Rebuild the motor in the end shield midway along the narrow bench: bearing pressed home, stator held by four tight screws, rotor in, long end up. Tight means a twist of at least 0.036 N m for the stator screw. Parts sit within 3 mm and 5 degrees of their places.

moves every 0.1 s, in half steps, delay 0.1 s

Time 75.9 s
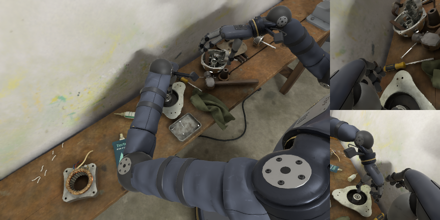C558 R539649397454587481411455509096t515488623i521606624m504606625r487607622l472604602e645664385 L500682392498600502479501402079t517504625i521399625m504421623r490460566l479461560e479638290

Lt498505499i502497500m502482500
hold
Lt499498500i500501500m501501500
L505500507500504500500t500486502i500509501m500512500
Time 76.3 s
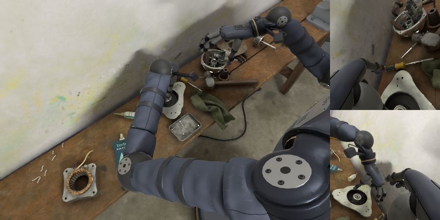C558 R539649397454587481411455509096t515488623i521606624m504606625r487607622l472604602e645664385 L500682392498600502479501402096t515513623i524396625m506394625r490460566l479461560e479638290

L512500517501512502500t500485502i500511500
L515500524501516502500t500488501m500512500
L515502526501518502500m500512500
L515502524501518502500i500506499m500512500
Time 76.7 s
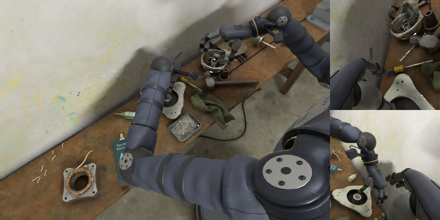C558 R539649397454587481411455509096t515488623i521606624m504606625r487607622l472604602e645664385 L502682396497600502470501404073t515496627i523409626m506408625r490460566l479461560e480638295

L515500526503516501500t500498498i500511500m500512500
L515500526503516501500t500492499i500512500m500512500
L515500524501518502500t500490500i500511500m500512500
L515500524501518502500t500489500i500512500m500511500
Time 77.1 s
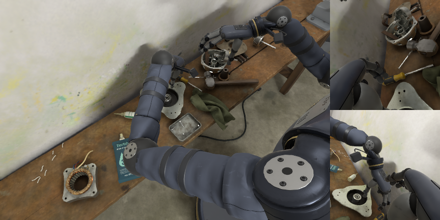C558 R539649397454587481411455509096t515488623i521606624m504606625r487607622l472604602e645664385 L505682402496600504458502409054t515491624i523420625m506424625r490460566l479461560e483637301

L515502524501516502500t500489500i500512500m500505500
L517502525502516504500t500490500i500505500m500504500
L515502526502516504500t500490500i500504500
L515502524503516501500t501492498i500506498m500506498r500500499l500500499
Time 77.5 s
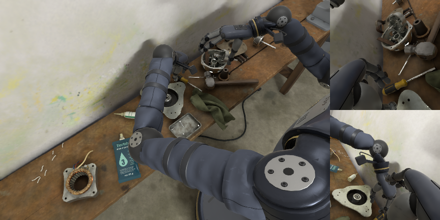C558 R539649397454587481411455509096t515488623i521606624m504606625r487607622l472604602e645664385 L509683407495600505447501415032t515479625i523431626m506432626r490460566l479461560e486636308

L514502522503516501500t500498500i500502500m500501500r499500500
L512504519501514502500t500492498i500504499m500503499r500500499
L507512512501508502500t501483495i499507498m499507497r500500497l501499498
L502516506500504500500t500498500i500501500m500501500r501500500l501500500
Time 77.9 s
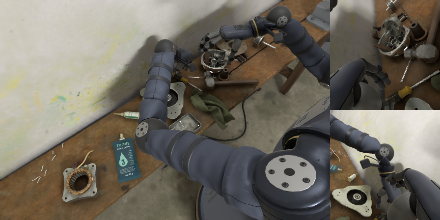C558 R539649397454587481411455509096t515488623i521606624m504606625r487607622l472604602e645664385 L511683412494600506438502422020t515471623i523436625m506436625r490460566l478461559e489635313

L500518500t500506502i500496501m500496501r500500501
L500512500i501494502
Ll500500501
hold
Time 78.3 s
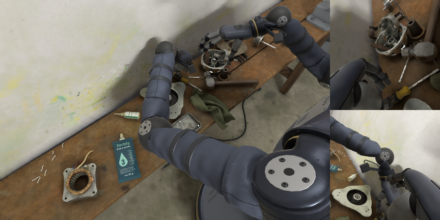C558 R539649397454587481411455509096t515488623i521606624m504606625r487607622l472604602e645664385 L511687412495600507437502422023t515472624i524434625m506434625r490460566l479461559e490636313

hold
L500512500
L497524499
L499528498
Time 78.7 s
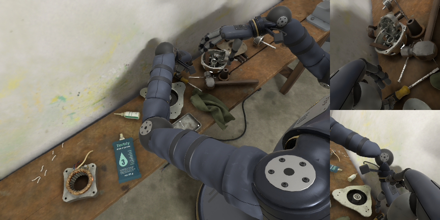C558 R539649397454587481411455509096t515488623i521606624m504606625r487607622l472604602e645664385 L511689412495600506437502422024t515473624i524433626m506433625r490460566l479461560e491637313

L500524500
L500524500
L499522498
L500518500
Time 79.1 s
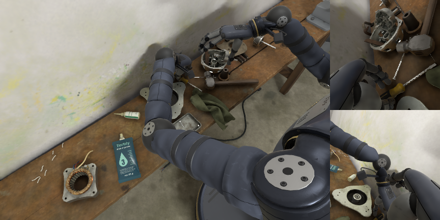C558 R539649397454587481411455509096t515488623i521606624m504606625r487607622l472604602e645664385 L511694412495600506437502422024t515473624i524433626m506433625r490460566l479461560e492639313

L500516500e501500502
L500510500
hold
hold
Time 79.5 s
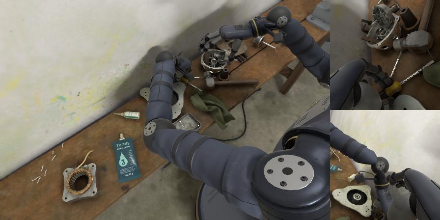C558 R539649397454587481411455509096t515488623i521606624m504606625r487607622l472604602e645664385 L511697412495600507437502422024t515473624i524433626m506433625r490460566l479461560e493639314

hold
Lt500495500i500506500m500504500
hold
Lt500495500i500506500m500504500
Lt500498500i500504500m500504500
Lt500501500i500501500m500502501
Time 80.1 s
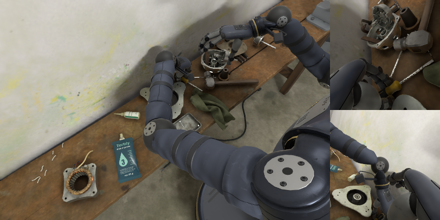C558 R539649397454587481411455509096t515488623i521606624m504606625r487607622l472604602e645664385 L511697412495600507437502422017t515470625i524438626m506437625r490460566l479461560e493639314

Lt500495499i499503499m500501500r500500499l500500499
Lt500492498i499503499m500501499r500500497l500500497
Lt501491498i499504499m500502499
Lm500503499r500500497
